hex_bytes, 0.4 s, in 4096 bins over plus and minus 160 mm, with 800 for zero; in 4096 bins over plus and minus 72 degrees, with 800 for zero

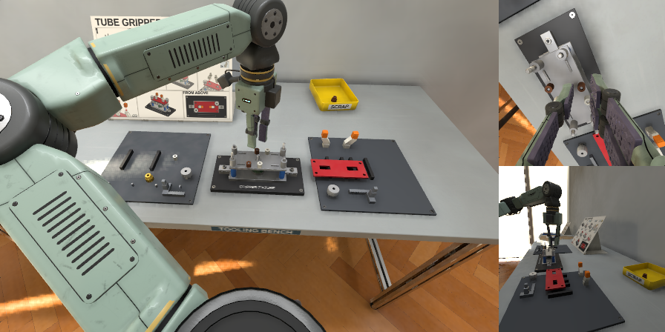R 14 359 427, -1 100 0, 46 0 89, 21. Base. Camera 1319, 0 73 68, 100 0 0

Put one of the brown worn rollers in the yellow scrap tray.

7F87F58A880180180BDAA800800800
